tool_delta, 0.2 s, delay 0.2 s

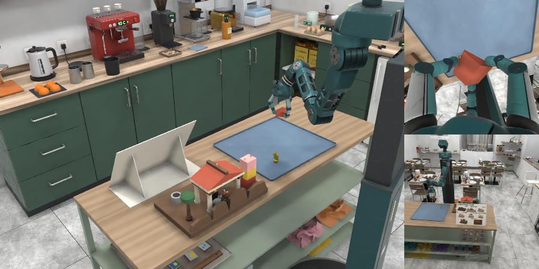R 358 875 1761, 0 100 0, 98 0 -22, 59, tips 0 -37 152, 33 19 152, -33 19 152. Base. Camera 1111, -2 49 87, 100 4 0

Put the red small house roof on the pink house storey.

R419432498501499472485t500506499i489496498m511496497 B500500500
